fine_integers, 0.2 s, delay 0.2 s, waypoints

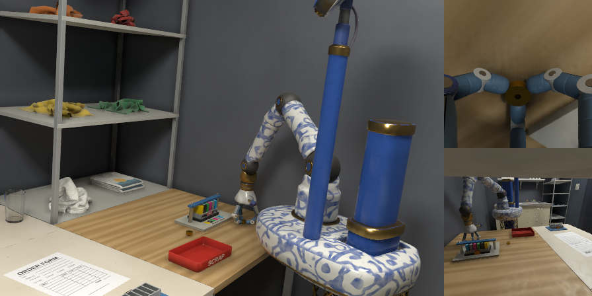R 507 -86 2, -1 1 -100, 79 61 0, 22, tips 0 -19 132, 16 9 132, -17 10 132. Base. Camera -920 1199 687, 77 -61 -19, -60 -79 10
50693,-8619,237,-13857,-28068,-36,2240,0,-1933,13183,1636,885,13207,-1715,963,13205,0,0,0

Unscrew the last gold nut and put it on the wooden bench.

50765,-8596,267,-13733,-28158,-59,3365,0,-2626,13192,2313,1306,13213,-2307,1336,13213,50,-9,-1
